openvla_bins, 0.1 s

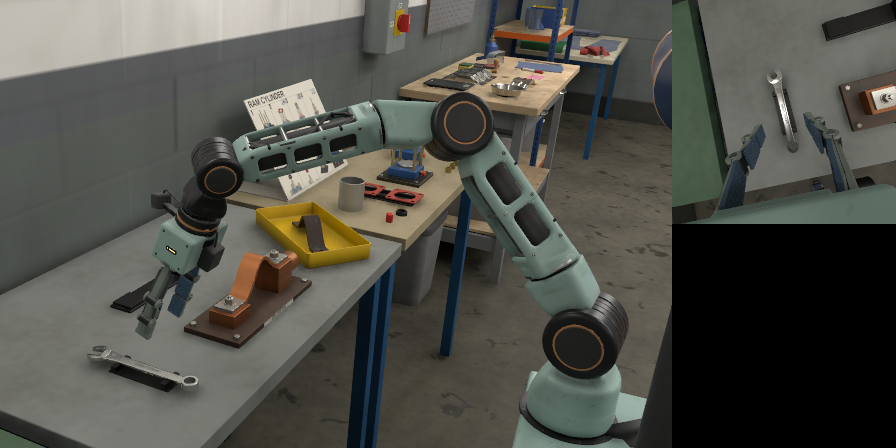R -274 143 1155, -38 79 47, 41 -32 86, 70. Base. Camera 704, 7 -93 -37

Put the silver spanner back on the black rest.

128 122 125 128 128 128 128 128 128 128
